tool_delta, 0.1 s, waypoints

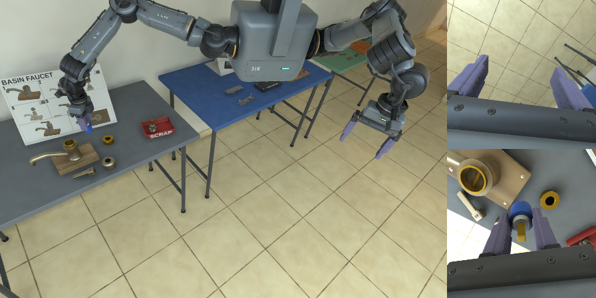R -504 825 896, 0 100 0, 9 0 100, 34. L 448 499 548, -8 100 -2, -85 -6 52, 94. Base. Camera 993, 8 71 70, 99 -11 0

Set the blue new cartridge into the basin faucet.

R533460492500500546466 B500500500
